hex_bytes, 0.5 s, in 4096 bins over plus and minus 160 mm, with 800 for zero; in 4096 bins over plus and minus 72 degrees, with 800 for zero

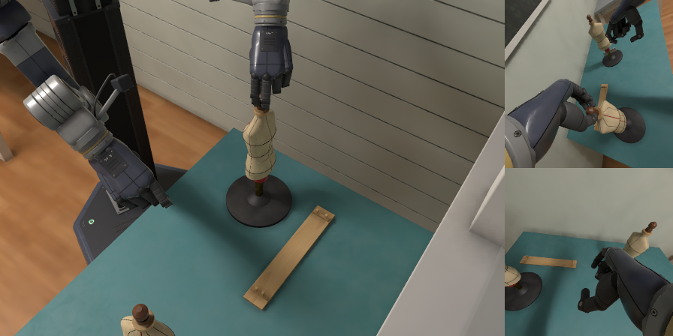R -163 717 550, 35 91 24, 58 0 -82, 30, tips 16 16 107, 16 78 108, 6 44 74, -10 40 66, -22 40 59. L 21 648 729, 0 100 0, 2 -1 100, 13, tips 16 -33 124, 23 -59 125, 5 -62 125, -9 -40 59, -21 -40 53. Base. Camera 989, 1 77 64, 100 -1 0

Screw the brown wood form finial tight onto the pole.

800800800800800800AFC8008008008008008008008008008008008008008008007F48038017F17FBDB9FFF7F37FC8028008008008008008007FA7FB7F47FB7F07F1800800800
